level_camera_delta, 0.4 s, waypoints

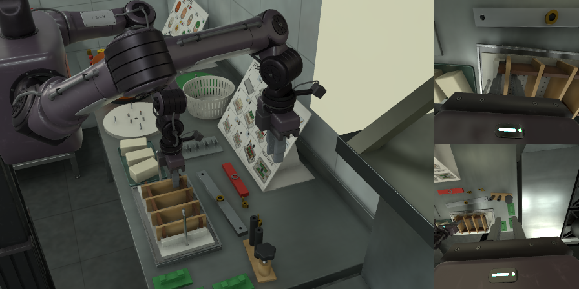R 116 616 829, 0 100 1, 35 1 -94, 24. L -152 942 1130, 0 100 0, 34 0 -94, 20. Base. Camera 1008, -1 58 81, 100 2 0

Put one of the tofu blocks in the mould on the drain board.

R500500500 L500492500500499500500 B500500500
